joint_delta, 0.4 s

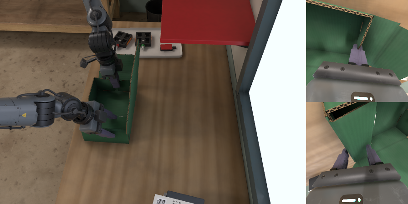R joints -7 37 -52 93 -1 -28 63, 327 -142 75, 47 33 -82, -9 94 32, 55. L joints 7 23 -64 86 -16 -64 86, 290 74 51, 17 1 -98, -10 100 -1, 3. Torso joints 743. Base. Camera 568 -713 937, -11 63 -77, 99 17 0

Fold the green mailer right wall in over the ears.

R521419399415761424299498 L504500488483511515496497 T498 B500500500
